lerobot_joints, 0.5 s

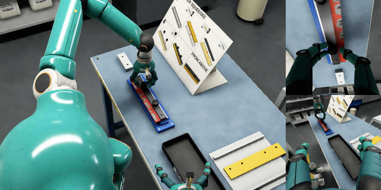R joints 30 32 -3 143 76 -82 80, 335 -46 242, 24 86 -45, 96 -26 2, 126, tips 0 -75 146, 12 74 147, -12 74 147. L joints -46 121 27 111 -76 51 -158, 334 457 73, -1 1 -100, -100 3 1, 29, tips 0 24 146, 12 -23 147, -12 -23 147. Torso joints 471. Base. Camera 114 -440 1120, 15 62 -77, 97 -23 1
{"right_j1.pos": 29.9, "right_j2.pos": 31.5, "right_j3.pos": -3.0, "right_j4.pos": 143.2, "right_j5.pos": 76.4, "right_j6.pos": -82.1, "right_j7.pos": 80.2, "right_grip.pos": 100, "right_thumb_x.pos": 0.0, "right_thumb_y.pos": -74.9, "right_thumb_z.pos": 145.6, "right_index_x.pos": 11.5, "right_index_y.pos": 73.6, "right_index_z.pos": 146.7, "right_middle_x.pos": -11.5, "right_middle_y.pos": 73.6, "right_middle_z.pos": 146.7, "left_j1.pos": -46.0, "left_j2.pos": 120.8, "left_j3.pos": 27.2, "left_j4.pos": 110.8, "left_j5.pos": -76.2, "left_j6.pos": 51.3, "left_j7.pos": -157.5, "left_grip.pos": 23, "left_thumb_x.pos": 0.0, "left_thumb_y.pos": 23.9, "left_thumb_z.pos": 145.9, "left_index_x.pos": 11.5, "left_index_y.pos": -22.7, "left_index_z.pos": 147.0, "left_middle_x.pos": -11.5, "left_middle_y.pos": -22.6, "left_middle_z.pos": 146.6, "t1.pos": 471.3, "forward.pos": 0.0, "left.pos": 0.0, "turn_left.pos": 0.0}

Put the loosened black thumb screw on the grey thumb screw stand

{"right_j1.pos": 29.9, "right_j2.pos": 31.5, "right_j3.pos": -3.0, "right_j4.pos": 143.2, "right_j5.pos": 76.4, "right_j6.pos": -82.1, "right_j7.pos": 80.2, "right_grip.pos": 100, "right_thumb_x.pos": 0.0, "right_thumb_y.pos": -74.9, "right_thumb_z.pos": 145.6, "right_index_x.pos": 11.5, "right_index_y.pos": 73.6, "right_index_z.pos": 146.8, "right_middle_x.pos": -11.5, "right_middle_y.pos": 73.6, "right_middle_z.pos": 146.8, "left_j1.pos": -45.8, "left_j2.pos": 120.9, "left_j3.pos": 26.9, "left_j4.pos": 110.8, "left_j5.pos": -76.1, "left_j6.pos": 51.2, "left_j7.pos": -154.6, "left_grip.pos": 5, "left_thumb_x.pos": 0.0, "left_thumb_y.pos": 15.6, "left_thumb_z.pos": 145.9, "left_index_x.pos": 11.5, "left_index_y.pos": -16.2, "left_index_z.pos": 147.0, "left_middle_x.pos": -11.5, "left_middle_y.pos": -16.0, "left_middle_z.pos": 146.6, "t1.pos": 471.3, "forward.pos": 0.0, "left.pos": 0.0, "turn_left.pos": 0.0}
